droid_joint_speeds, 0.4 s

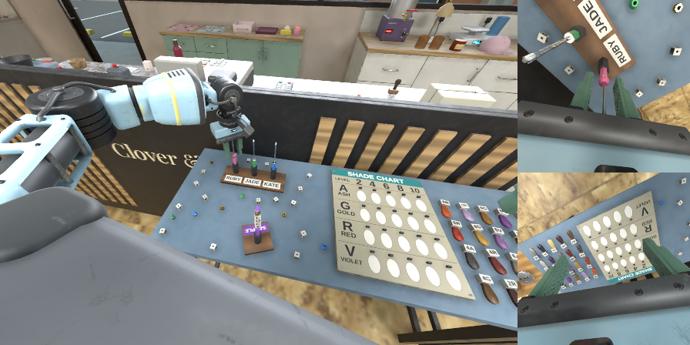R joints 130 57 -83 114 -69 107 -120, 399 -280 1180, 0 0 -100, 0 100 0, 110. L joints 106 43 -95 80 -90 84 -92, 565 295 955, 0 0 -100, -78 63 0, 31. Torso joints 469. Base. Head 22 47. Camera 146 30 1387, 63 26 -73, 38 -92 0

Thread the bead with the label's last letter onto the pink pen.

[0.01, 0.00, 0.01, 0.00, 0.01, 0.01, 0.00, 0.00, 0.13, -0.01, -0.05, 0.46, 0.04, 0.04, 0.32, 0.72, -0.003, 0.000, 0.000, 0.000, 0.00, 0.00]
